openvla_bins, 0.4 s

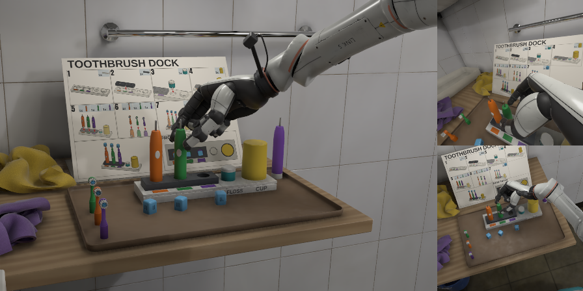R -73 -17 1079, -63 77 -15, -50 -25 83, 23, tips 22 35 177, 22 98 178, 9 62 105, -14 57 94, -31 56 84. Camera 1190, 3 -97 -26

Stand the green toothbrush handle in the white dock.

129 129 127 128 180 142 42 128 128 128 128 128 128 128 128 128 128 128 128 128 128 128
